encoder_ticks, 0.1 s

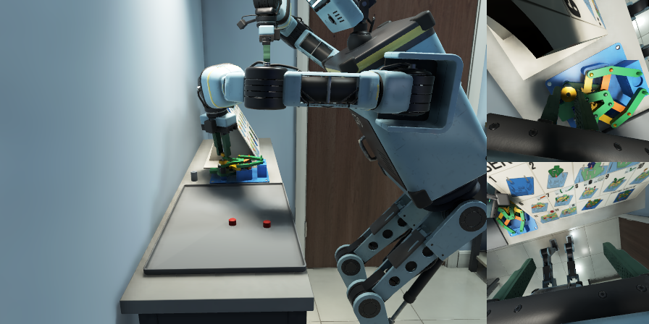R joints 159 40 -88 107 -53 105 -107, 398 -170 1146, 0 0 -100, 0 -100 0, 110. L joints 125 14 -94 79 103 -84 -64, 536 10 889, -11 -12 -99, -78 62 1, 23. Torso joints 356. Base. Camera 406 1185 1181, 6 -96 -27, -100 -5 -3
3853,2500,1046,3268,1441,3244,831,110,3466,2203,974,2949,3221,1097,1321,23,356,0,0,2048

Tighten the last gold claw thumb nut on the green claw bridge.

3854,2500,1047,3269,1441,3244,832,110,3461,2200,980,2942,3225,1087,1269,13,356,0,0,2048
